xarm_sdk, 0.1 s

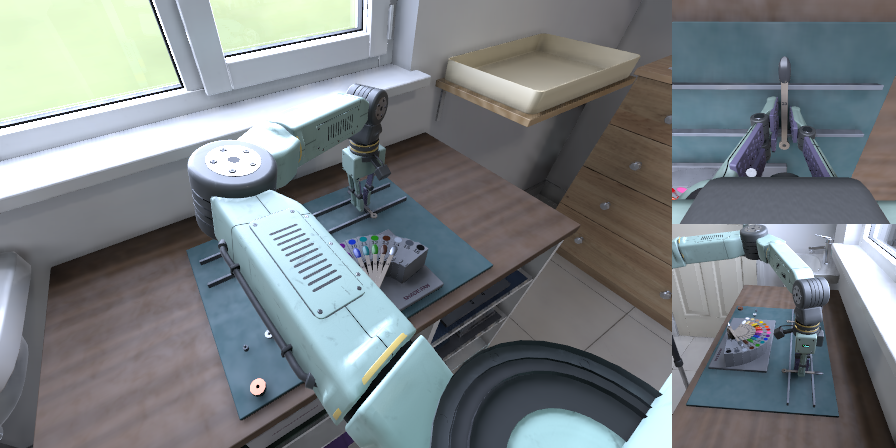R 741 -290 35, 0 0 -100, -7 -100 0, 14. Base. Camera 273 91 546, 60 -38 -70, -57 -82 -3
arm.set_servo_cartesian([741.4, -290.3, 35.0, -179.7, 0.0, -4.2])
arm.set_gripper_position(102)
base.move(0.0, 0.0, 0.0)

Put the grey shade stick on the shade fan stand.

arm.set_servo_cartesian([741.3, -290.4, 35.2, -180.2, 0.0, -4.2])
arm.set_gripper_position(3)
